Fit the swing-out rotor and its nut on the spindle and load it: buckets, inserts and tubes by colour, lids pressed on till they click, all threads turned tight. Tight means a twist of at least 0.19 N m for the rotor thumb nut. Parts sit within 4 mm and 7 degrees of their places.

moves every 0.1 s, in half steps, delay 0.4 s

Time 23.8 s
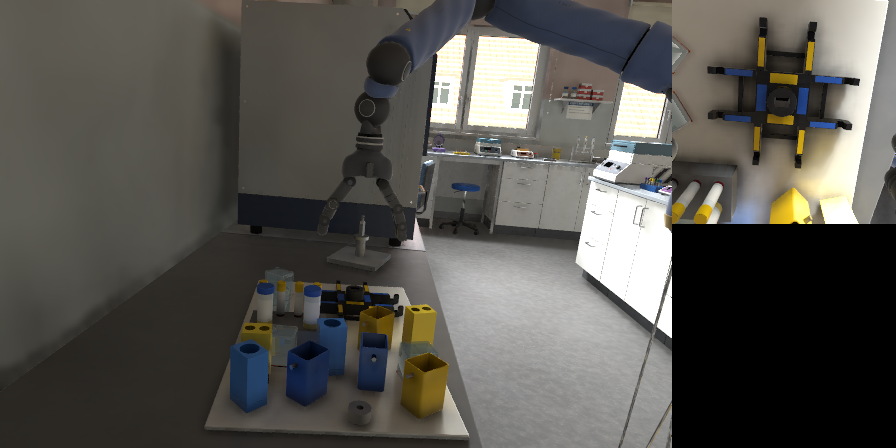C514 R519569508500600500600500502146t500415677i515584679m485584679e585428577

R504528499500500502500t500506500i500488500m500488500
Rt500507500i500487500m500488500
R502496499t500508500i500488500m500488500
Rt500508500i500488500m500488500
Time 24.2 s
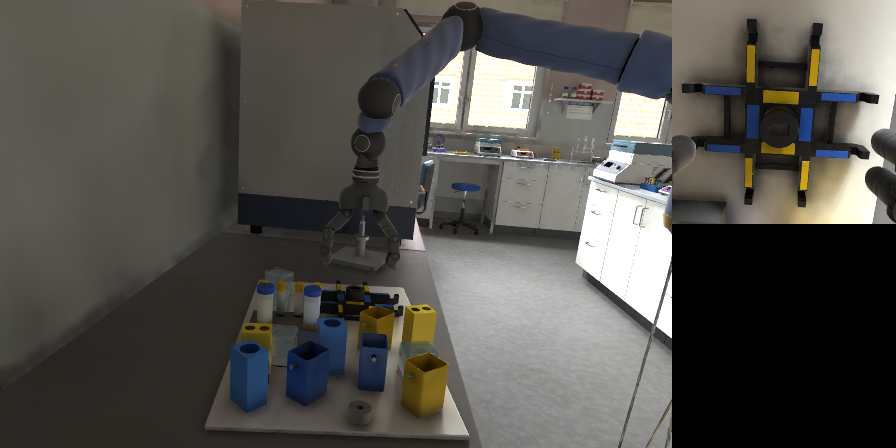C514 R519585511501600500600499501124t500425676i515571678m485571678e582441580

Rt500508500i500488500m500488500
Rt500509500i500488500m500488500
Rt500509500i500488500m500488500
Rt500510500i500489500m500488500
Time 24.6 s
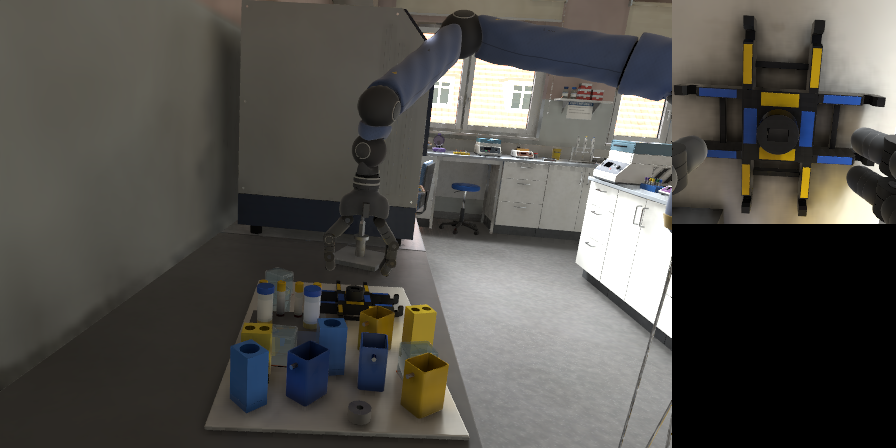C514 R519587511500600500600500501098t500434677i515555678m485556678e582446581

R500502498t500509500i500495500m500495500
R495518495t500511500i500495500m500495500
R491536494t500512500
R495548495t500507500i500499500m500499500e487552493
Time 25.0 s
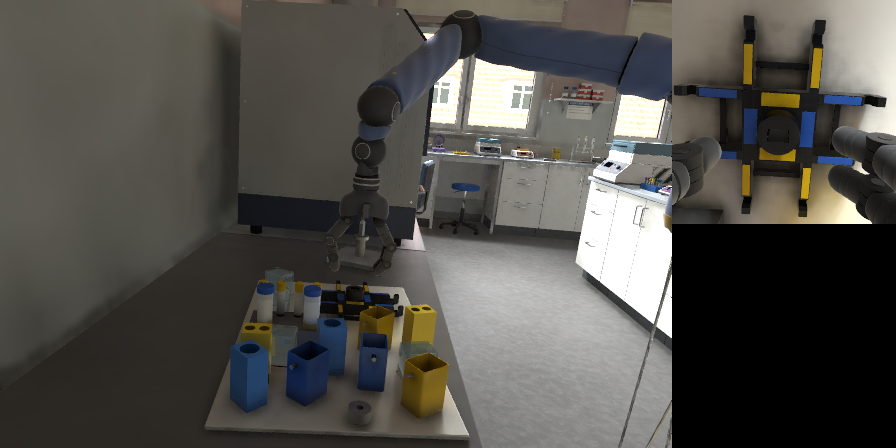C514 R519588511500600500600500501073t500445677i515541678m485541678e582446581

R499550496t500505499i500494499m500494499e493566504
R502546499t500502500i500499500m500499500e496558507
R502532499t500510500i500493500m500493500
R502514499t500511500i500489500m500489500
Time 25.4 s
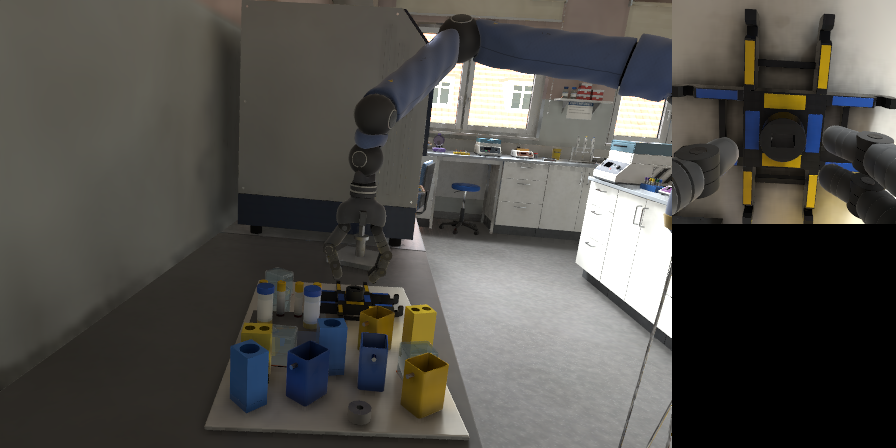C514 R518595511500600500600500501056t500458677i515537678m485537678e580451580

R503504497t500512500i500488500m500488500
R502500499t500509500i500498500m500494500
Rt500508497i500495498m500495498
Rt500519493i500487495m500488495
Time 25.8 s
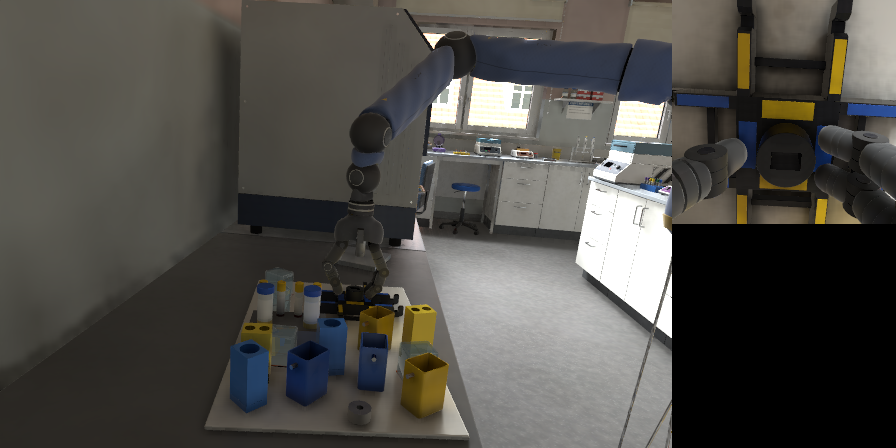C514 R518603511500600500600500501046t500464677i515532678m485533678e579459580

Rt500525490i500480493m500482493
Rt500518493i500486495m500487495
Rt500517494i500486496m500487496
R502488499
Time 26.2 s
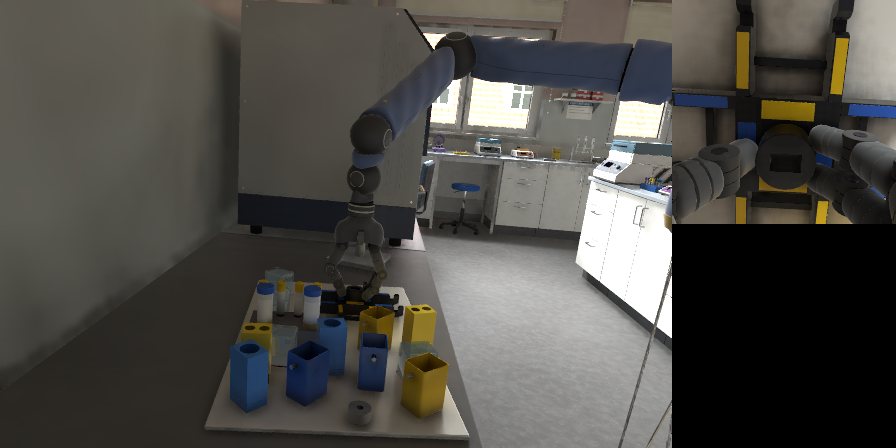C514 R518603511500600500600500501033t500471676i515527678m485526678e579459580

R503464497
R503432497t500520493i500484495m500485495
R502400499t500523491i500481493m500482494
R503394503500498500500t500525490i500479493m500480493e516446512
R503404511500494500500e516452512
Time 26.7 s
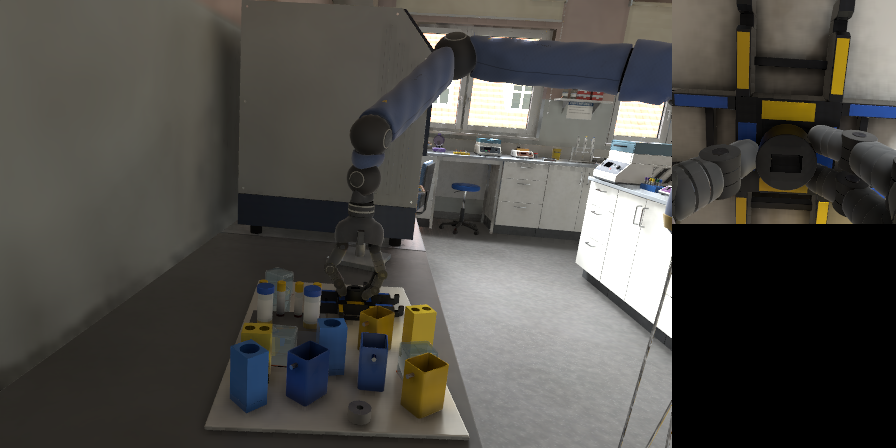C514 R518601511500600500600500501032t500472676i515526678m485526677e580458581

R505420524500492500500e519460517
R505428538500488498500e525462525
R507434549500482498500e530464530
R508440562500478500500e534470537
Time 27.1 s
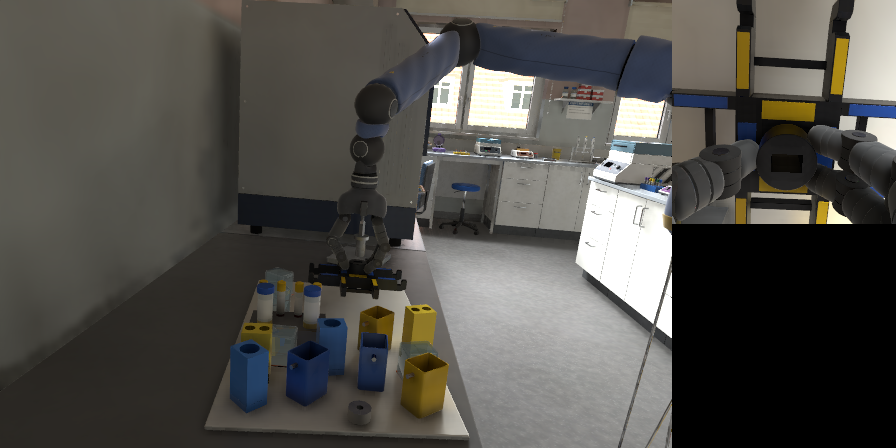C514 R518584511500600500600501502031t500472676i515526678m485526677e583450584

R509448572502476500500e537476542
R511456581502474500500e541480545
R512464587500470500500e543486545
R512470595500468500500e546490548
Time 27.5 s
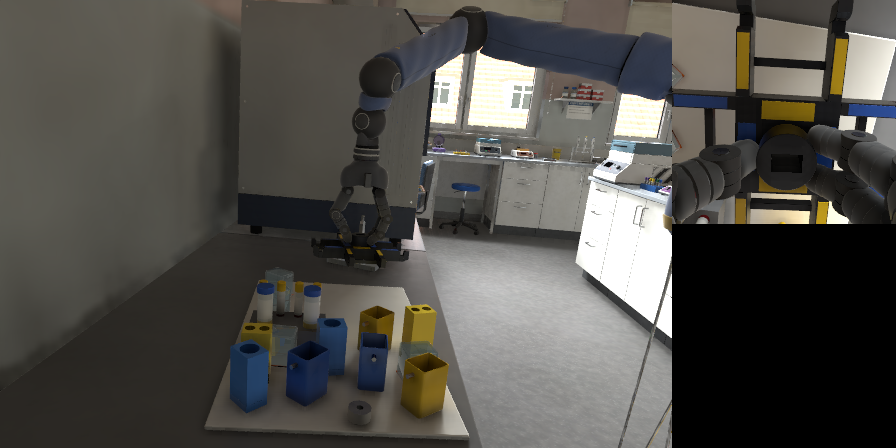C514 R519570523500600500599500515031t500472676i515526678m485525677e591439592

R512478604502466500500e549508555
R513482610502462500500e551524560
R515488617500460500500e552520556
R515488625500458500500e554508550
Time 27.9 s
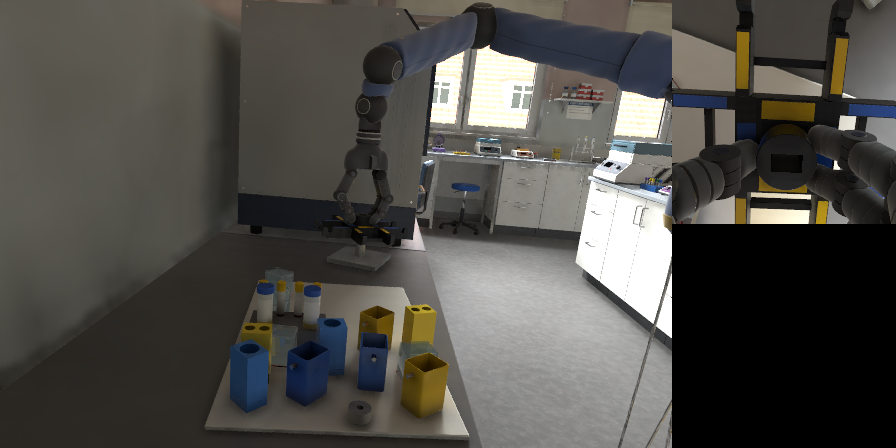C514 R521563542500600500593500536031t500472676i515526678m485525677e602435604

R515488627502458500500e553506546
R516490629502456500500e548510540
R515492627502456500500e547528542
R514492623502458500500e541530536
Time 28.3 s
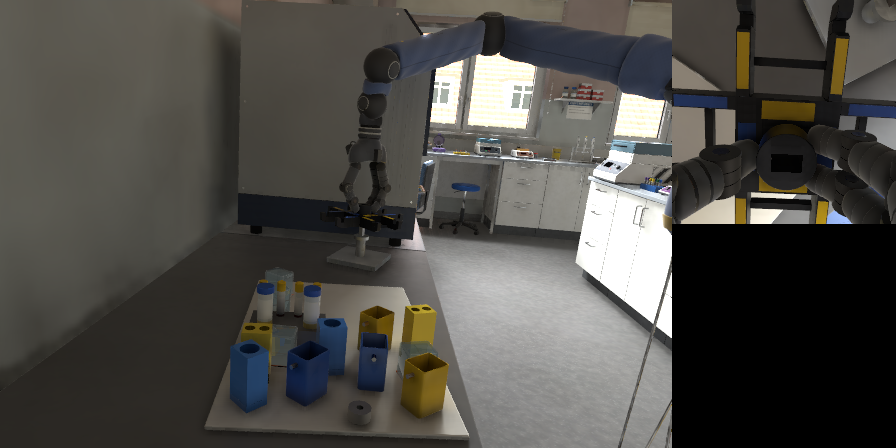C514 R523562568500600499579501562031t500472676i515526678m485525677e614438617

R515498610502462500500
R508502578502472500500
R506504545504484501500
R503498515
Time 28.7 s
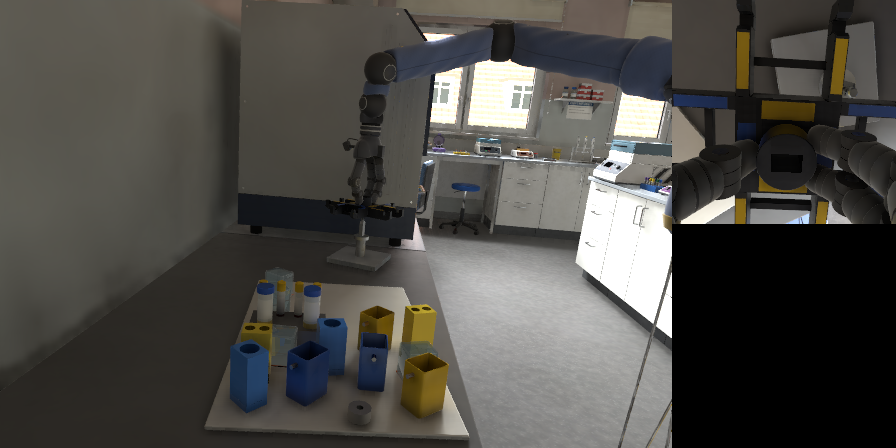C514 R526562592500600499558501581031t500472676i515526678m485525677e624441624

R502492499502498500500
R503490495
hold
hold
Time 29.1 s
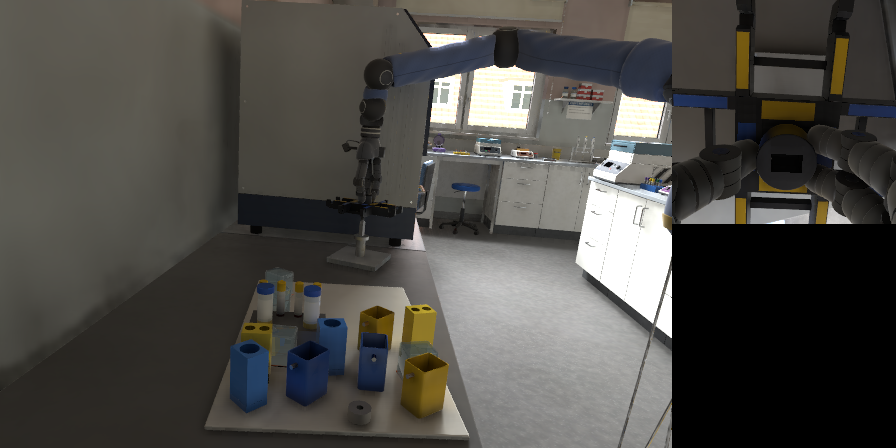C514 R528564608500600500543500590031t500472676i515526678m485525677e630444629

hold
R501496496
R501500496502500500500
R501502496504500501500
R501502496
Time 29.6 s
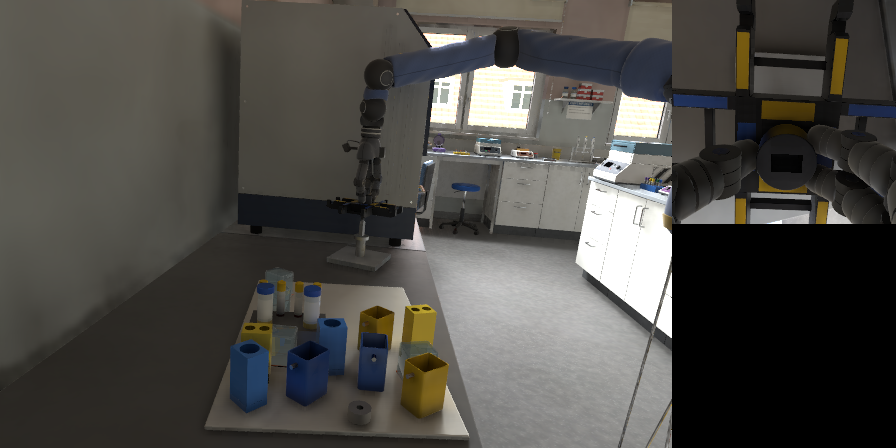C514 R528564608500600500542500591031t500472676i515526678m485525677e630444629

R502500499
R502500499
R503502497e497526503
R503502497
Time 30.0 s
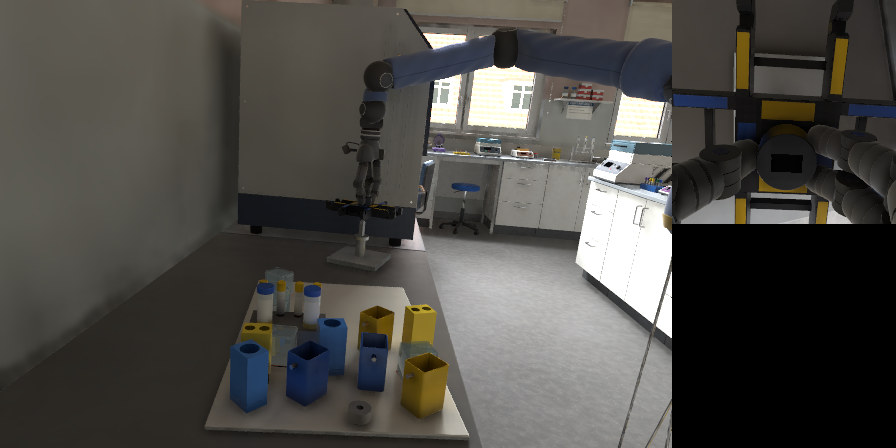C514 R528566608500600501542499591031t500472676i515526678m485525677e629444629

R504504499
R500500498
R503502497
R503502497
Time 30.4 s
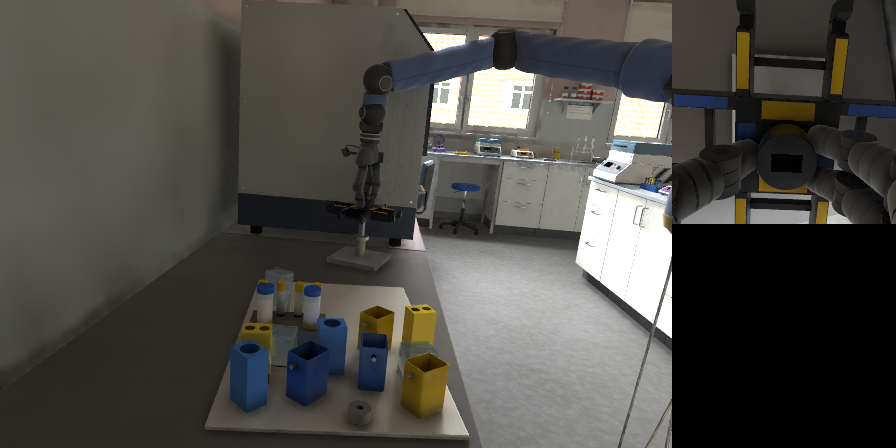C514 R527569608500600502542499591031t500472676i515526678m485525677e629448630

R503502497
R502500499
R502502499
R502502499
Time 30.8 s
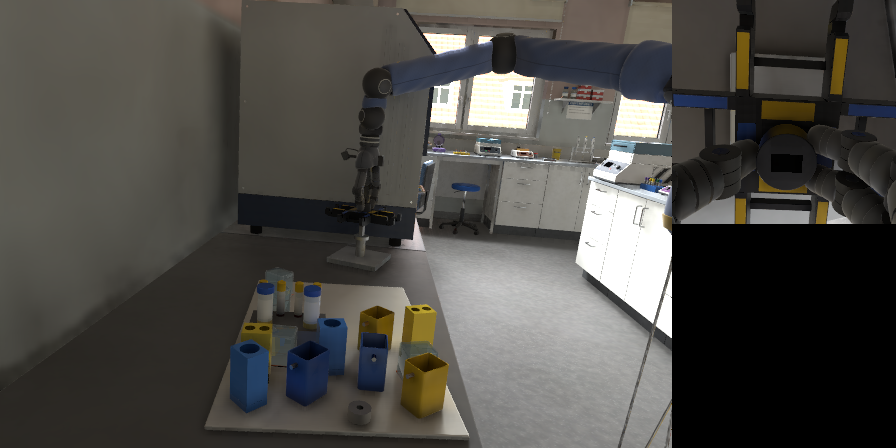C514 R527571608500600502542498591031t500472676i515526678m485525677e628449629

R503502497
R503500497
R503498497
hold
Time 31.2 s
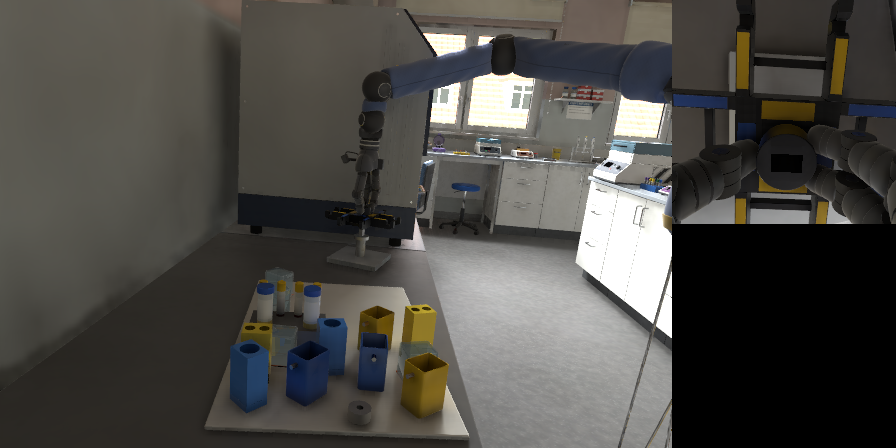C514 R527574608500600502542499591031t500472676i515526678m485525677e628450629

hold
hold
Ri500479492
hold
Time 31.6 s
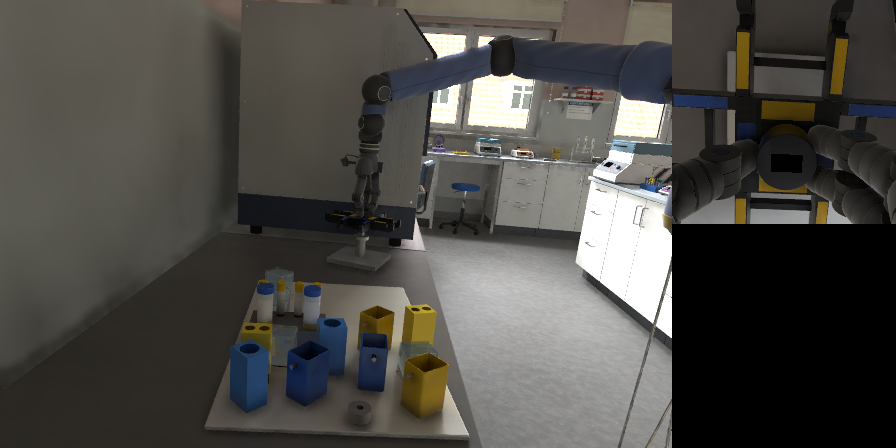C514 R527575608500600502542498591031t500472676i515526678m485525677e628451629

R503488497
hold
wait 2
R504512499500500502500
R504534499
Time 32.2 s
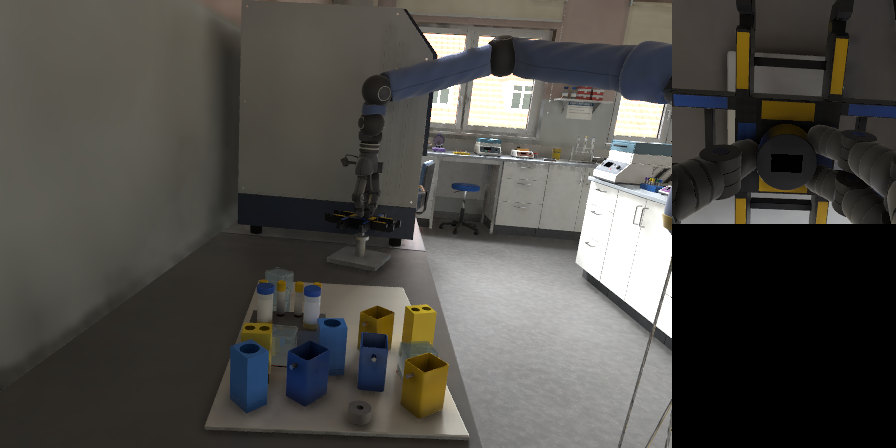C514 R527575608500600502542498591031t500472676i515526678m485525677e628450629

R504540499e486534497
R503528497e492538500
R503510497
hold
hold
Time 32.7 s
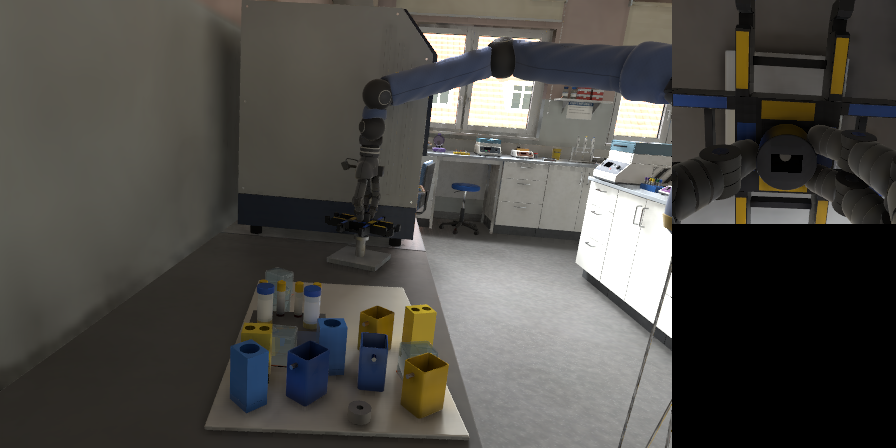C514 R528581608499600502542499591031t500472676i515526678m485525677e627454629

R502498499t500519493i500484494m500486495
Rt500507498i500494498m500495499
Rt500499500i500501500m500501500
Rt500498500i500502500m500502500
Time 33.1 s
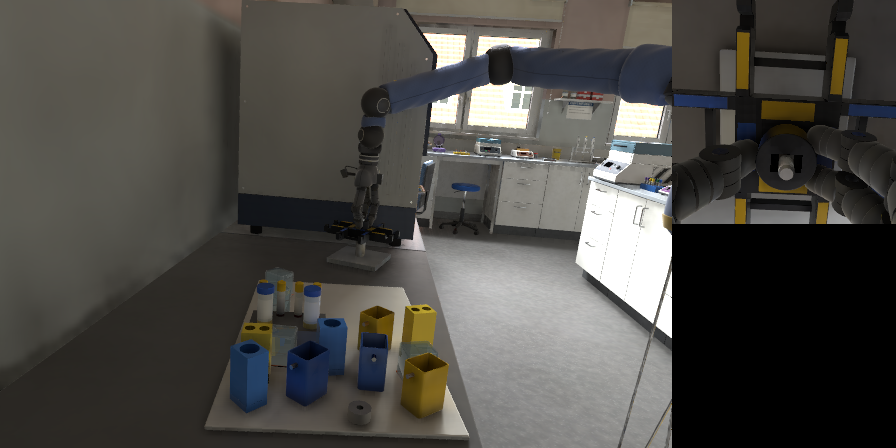C514 R528584608499600502542499591031t500472676i515525678m485525677e627457630

Rt500497500i500503500m500503500
Rm500503500
R503494497t500498500i500502500
R503474497
R503452495i500502500m500502500
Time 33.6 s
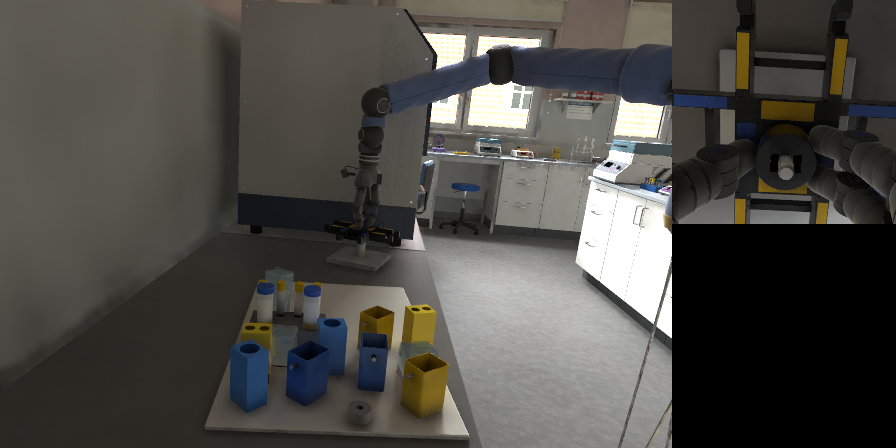C514 R528584608499600501542499591037t500469676i515528678m485528677e627457630

R502440484500498500500i500502500
R502440467500496500500
R499456442500494498500m500501500
R497470419500492498500t500499500i500501500m500501500
R494484396500490500500e459488472
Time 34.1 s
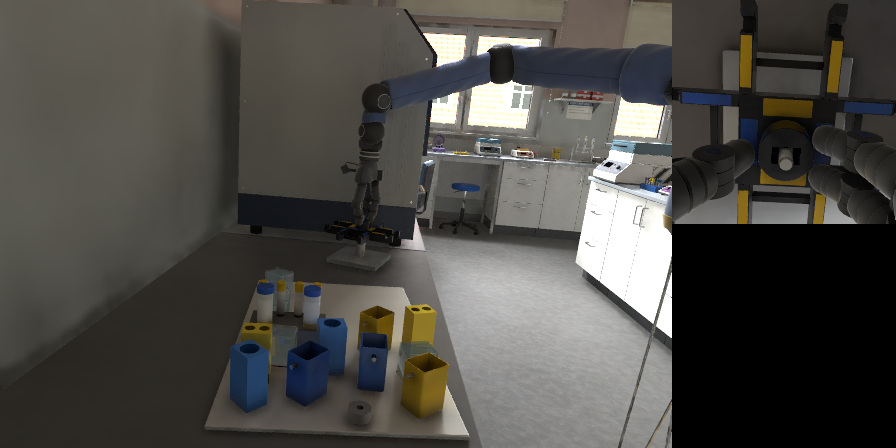C514 R528580608499600501542499591040t500467676i515530678m485530677e628455631

R496494382500488500500e453488466
R495496375500486500500e442492457
R495498373498486500500e441498455
R495496373498486500500e443494453
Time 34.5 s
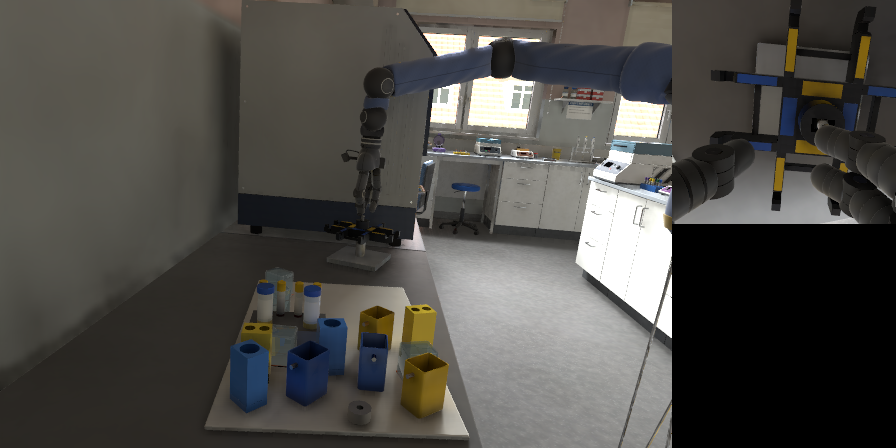C514 R527570594499600502538499593042t500467676i515532678m485532677e624451627

R495496373498488500500
R495496373498488500500
R495498373498486500500
R496496371500486500500e436498433
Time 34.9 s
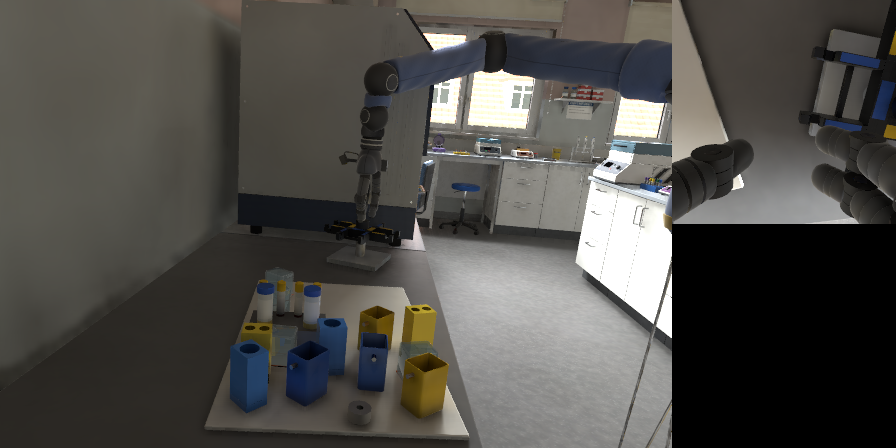C514 R525570567499600502528499596043t500466676i515532678m485532677e612448618

R496496371500486500500e437494429
R493496373498486500500e440494426
R495498375498488500500
R495496375498488500500
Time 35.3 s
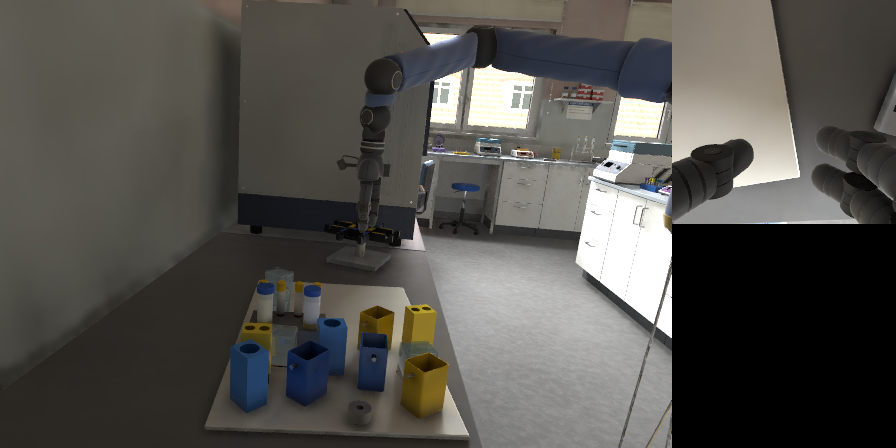C514 R523570544499600501520499598043t500466676i515532678m485532677e602448608

R493496373498486500500
R495498375500486500500
R495500373500486502500e450504410
R495502373500486502500e452502402
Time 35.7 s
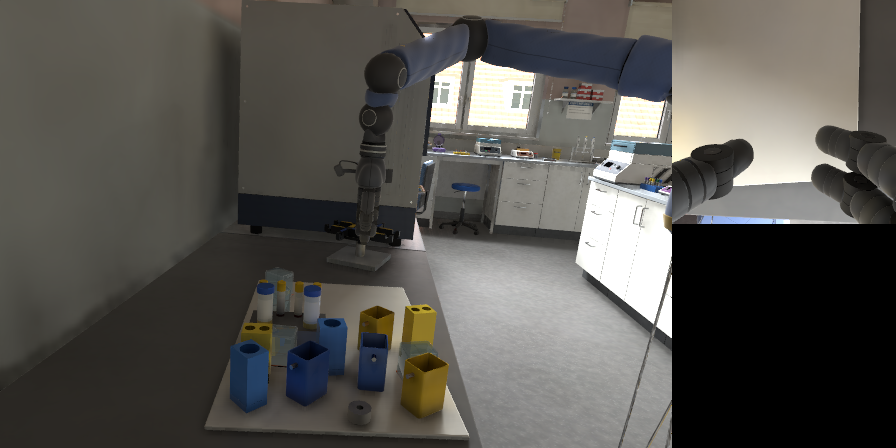C514 R522570513499600501509499600043t500466676i515532678m485532677e586446587

R495502373500486500500e454506399
R495504375498488500500e459512398
R495506375498488500500
R495510375498486501500
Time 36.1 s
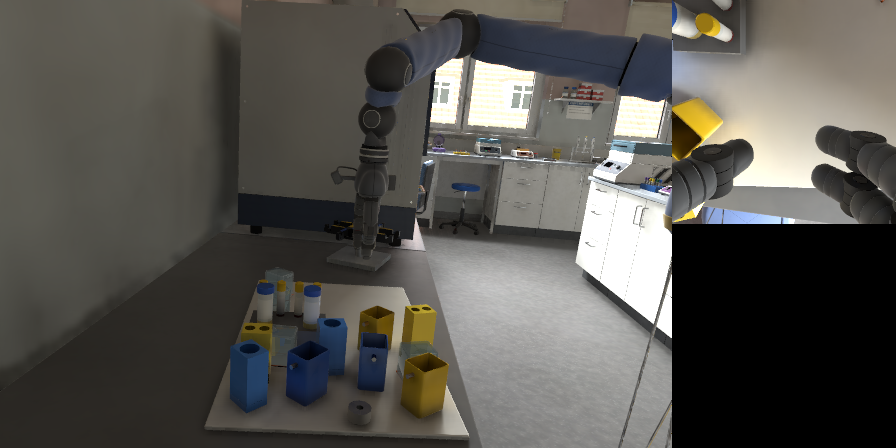C514 R520570486499600501498499600043t500466676i515532678m485532677e575446567

R495512377500486502500
R495514384500488502500
R498518390500488500500
R497522401498490500500
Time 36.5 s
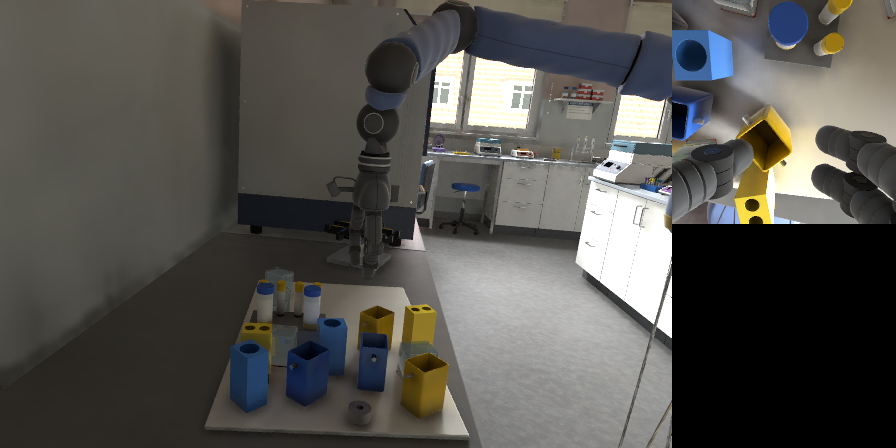C514 R518572463500600501490499599043t500466676i515532678m485532677e568447550

R496522406498490501500
R496528413500490502500
R497532417500492502500
R497538425500492502500
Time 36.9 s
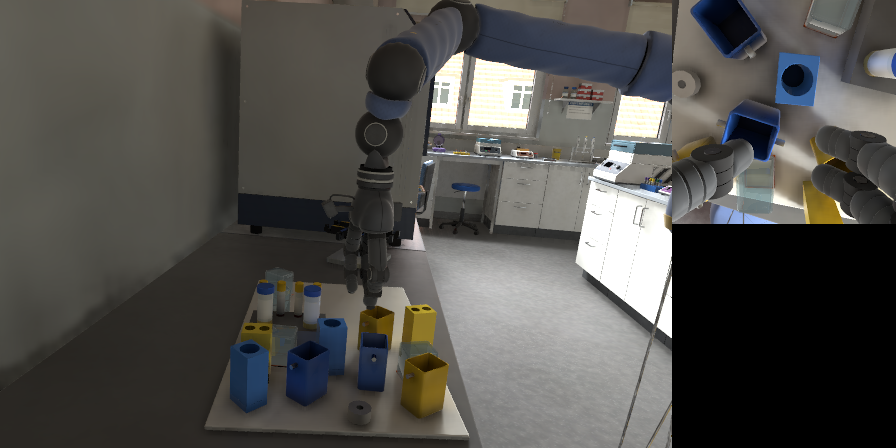C514 R517576435501600501479499598043t500466676i515532678m485532677e562452522

R499544436500494502500
R500548451500496502500
R499550461500496502500
R502548476
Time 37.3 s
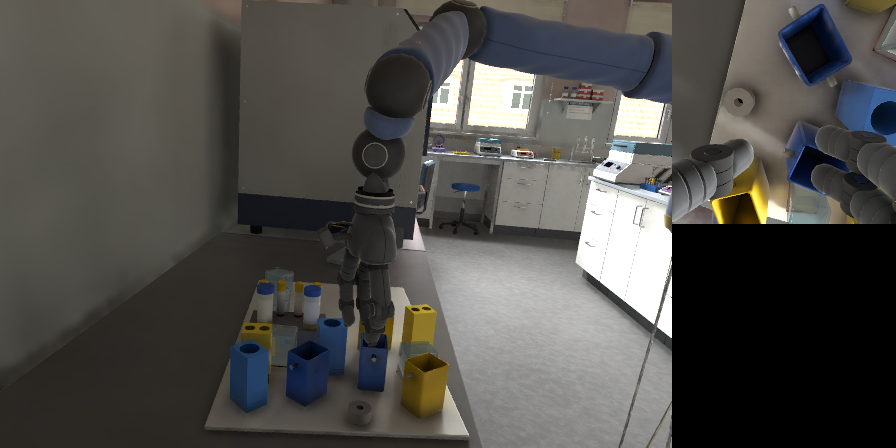C514 R515583416501600500473500596043t500466676i515532678m485532677e561458504

R503538486
R501520496
R502506499
hold
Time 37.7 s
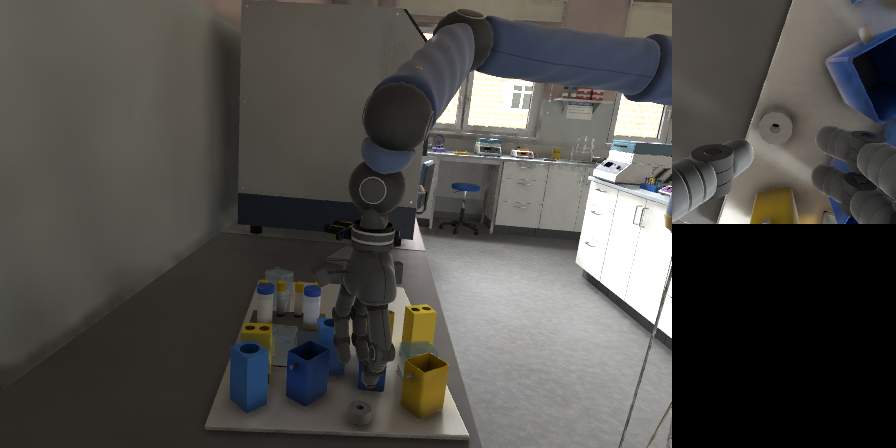C514 R514593407500600501470500595043t500466676i515532678m485532677e562464496

hold
hold
hold
hold
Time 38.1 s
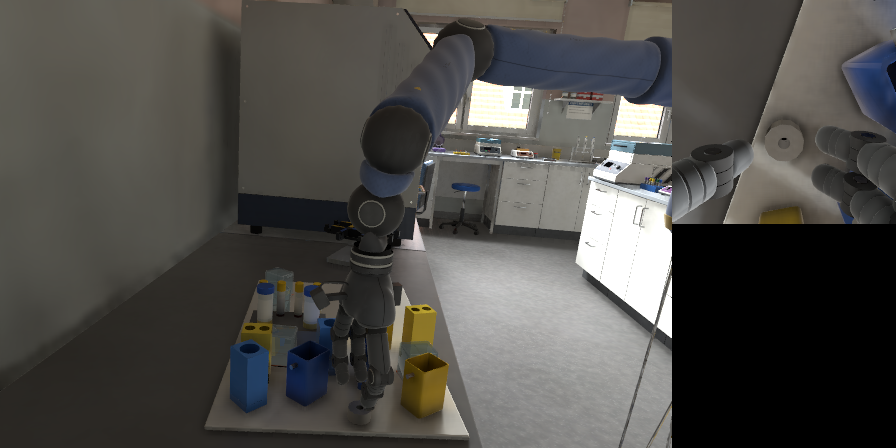C514 R514599406500600500469500595043t500466676i515532678m485532677e562468494

R502500499
hold
R502498499
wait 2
R504518499500498500500
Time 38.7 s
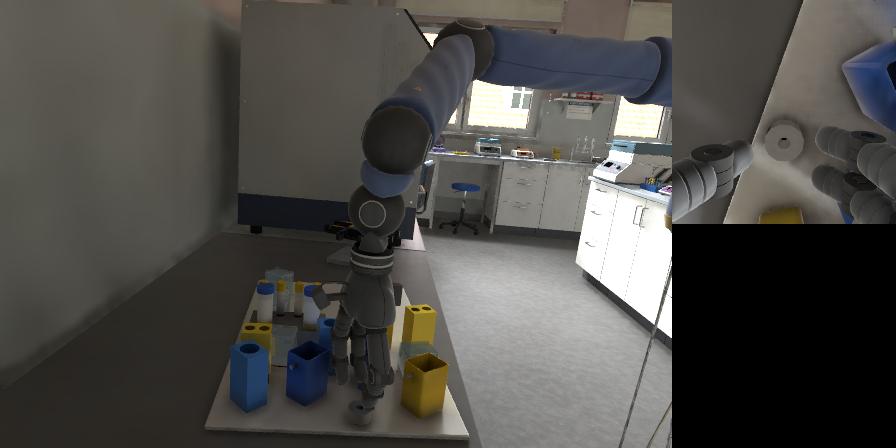C514 R514599406500600500469500595043t500466676i515532678m485532677e562468494

R509538498498496500500
R509546498
R502540499t500503500i500496500m500497500
R501524496t500511500i500488500m500489500
R503508497
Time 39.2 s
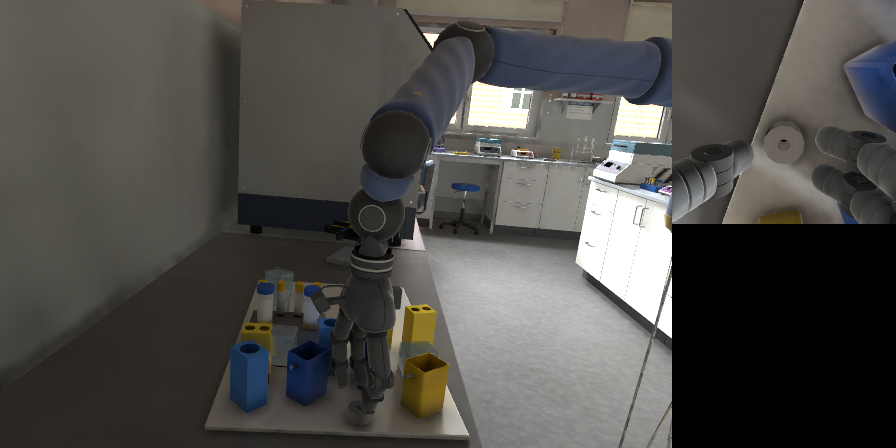C514 R515602406500600500468500595043t500466676i515532678m485532677e562469493

R504500499t500511500i500490500m500489500
R504500501t500501499i500499499m500500499
Rt500506497i500496498m500496498
Rt500511495i500492496m500492496
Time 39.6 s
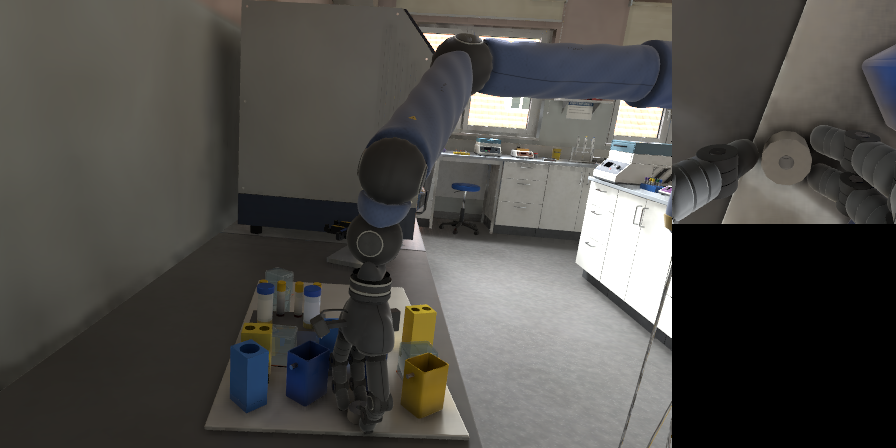C514 R515609405500600499468501595027t500474676i515524678m485524678e562475493

Rt500512496
Rt500512496i500490497m500490497
R502494499i500491498
R502474499
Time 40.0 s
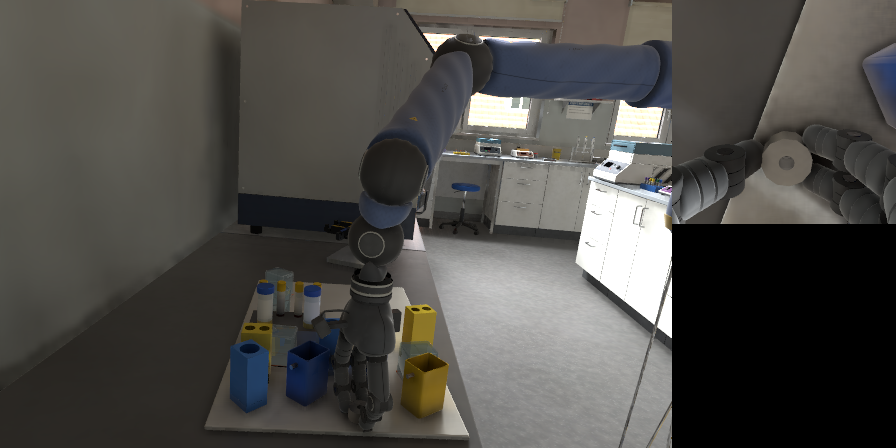C514 R515609406500600499468501595024t500476675i515522677m485523677e562475493

R502448499
R502426500
R503418505e500446508
R503428515
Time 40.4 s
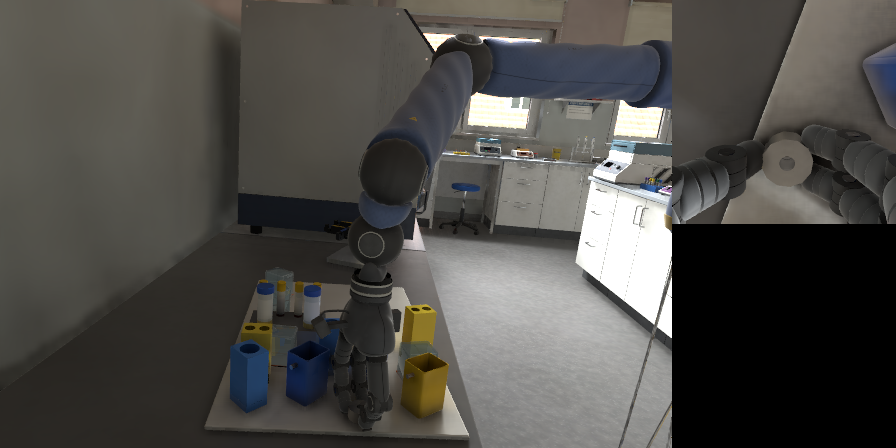C514 R515608406500600499468501595023t500476675i515522677m485523677e562474493

R504440526500502500500
R504450542
R503448556500502498500
R507452572500504498500
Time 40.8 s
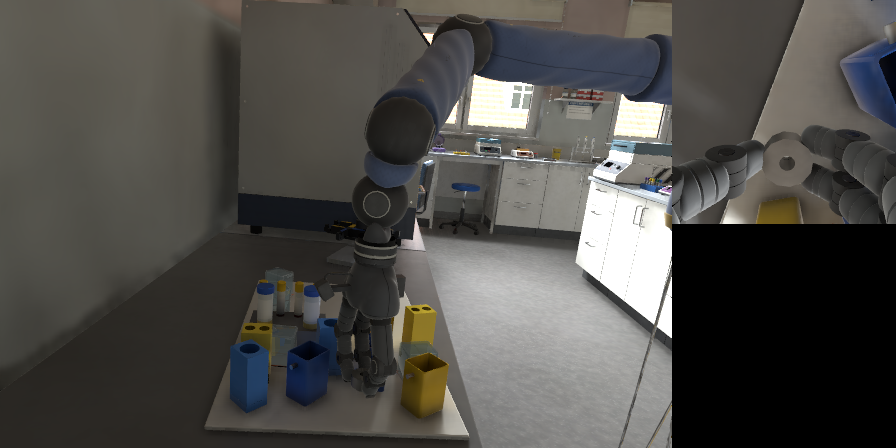C514 R515593407500600499468501595023t500476675i515522678m485523677e561465496

R509456584
R508462596502504500500
R508468603502504499500
R508474611500504498500
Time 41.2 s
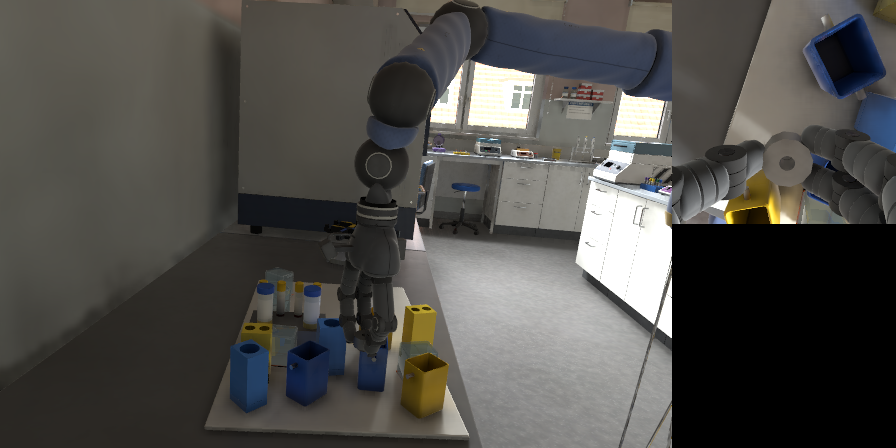C514 R516582419500600499470501595023t500476675i515521678m485523677e561455511

R508476619500504498500
R507478623500504498500
R509482624500504498500
R511488626502506500500e535488601
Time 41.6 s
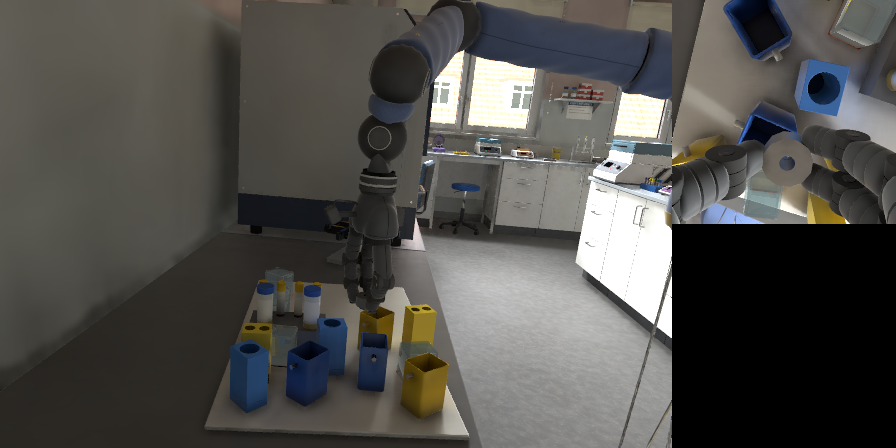C514 R517576439499600499472500596023t500476675i515521678m485523677e563450526

R509488626502506500500e539488596
R509490624e541492594
R507490623500504498500
R509494624500506498500
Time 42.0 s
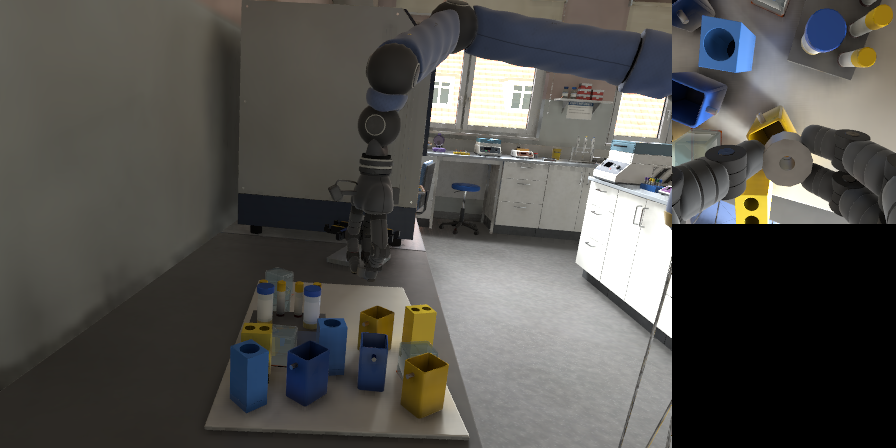C514 R519572466500600499475501597023t500476675i515521678m485523677e568447551

R509496626
R509498626502504500500
R509496626502506500500e553502579
R509496626e554504575
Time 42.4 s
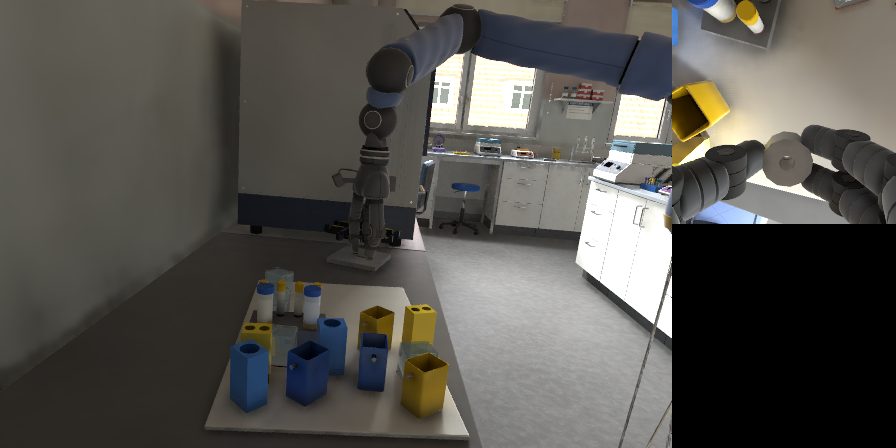C514 R521571497500600499479501598023t500476675i515521678m485523677e581444579

R509496626500504500500e555508571
R509498626502506500500e556508567
R509498626502506500500e555508561
R509496624e556510559
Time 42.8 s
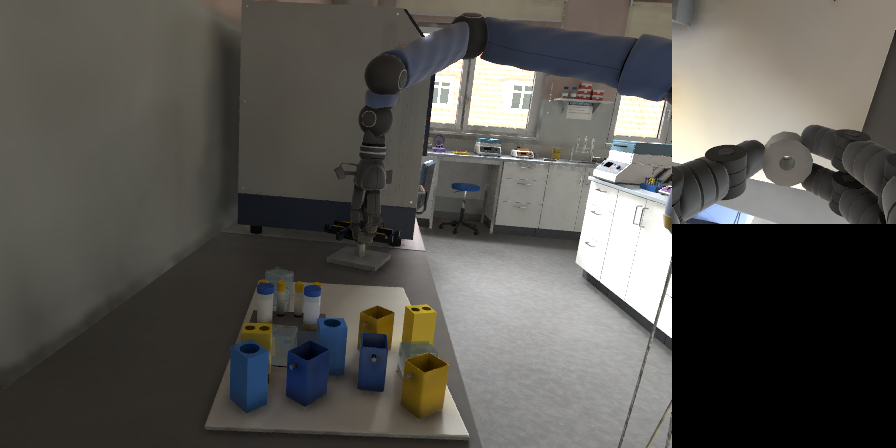C514 R522571521500600499482501598023t500476675i515521678m485523677e590444593

R509496624500504500500e555512554
R509496626502506500500e554512550
R509498626502506500500e549512543
R509496626502504500500e548514540
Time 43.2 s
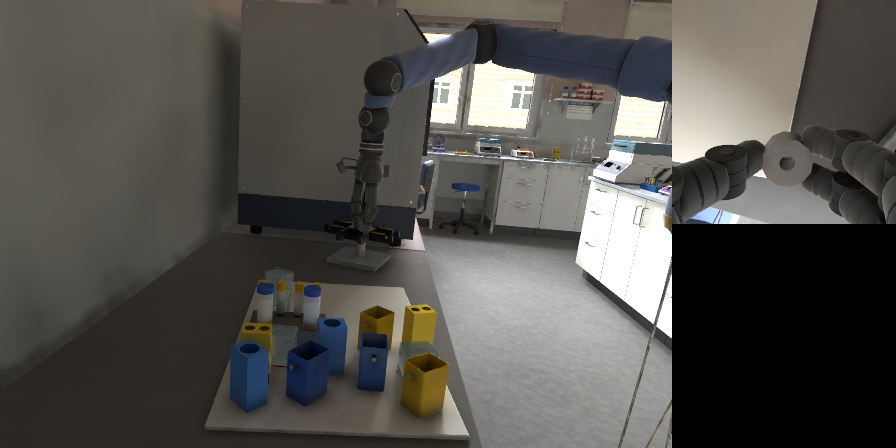C514 R524571552500600499486501599023t500476675i515521678m485523677e607445612

R507494623502504500500e543514535
R507496623502506500500e538512530
R507498615e530508522
R508498588502504500500
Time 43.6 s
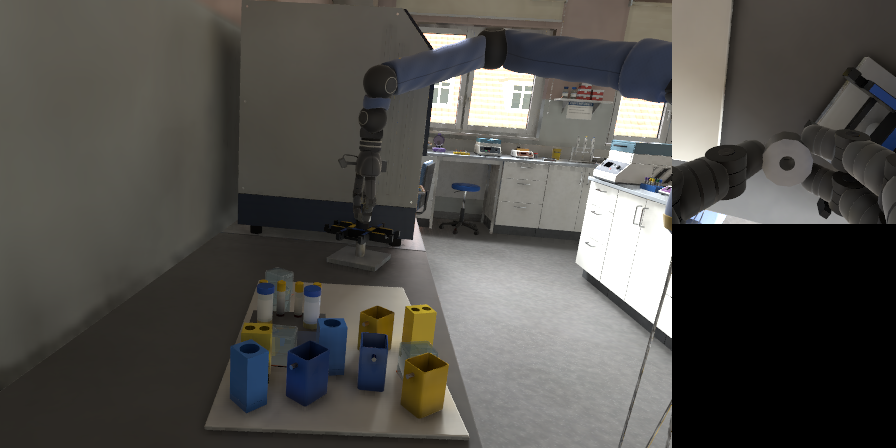C514 R525571580500600499490501599023t500476675i515521678m485523677e619447623

R507496557
R502494525
hold
R503496497
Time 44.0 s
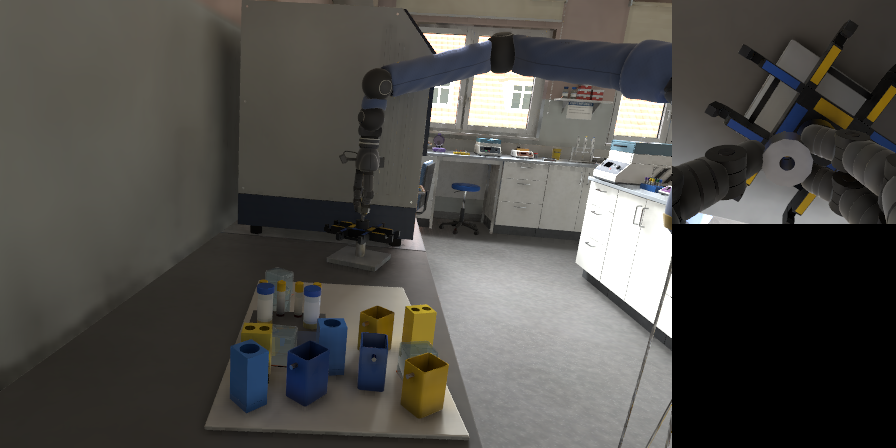C514 R527572604500600499493501600023t500476675i515521678m485523677e627449629

hold
hold
hold
R503498497
